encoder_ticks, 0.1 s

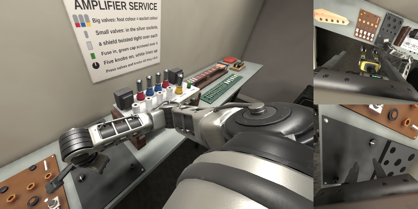R joints 52 26 -72 114 41 -100 -39, 404 -68 54, 29 -3 -96, 87 42 25, 40. L joints 165 9 -144 56 162 -115 26, 373 155 578, 0 0 -100, 0 -100 0, 110. Torso joints 486. Base. Head -48 38. Camera 98 -64 498, 53 -59 -61, -74 -67 0
2643,2345,1231,3344,2520,905,1601,40,3925,2154,406,2691,3893,739,2341,110,486,0,0,2048,1503,2479

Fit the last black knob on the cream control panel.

2654,2272,1274,3233,2591,887,1618,40,3925,2154,406,2691,3893,739,2341,110,486,0,0,2048,1503,2479
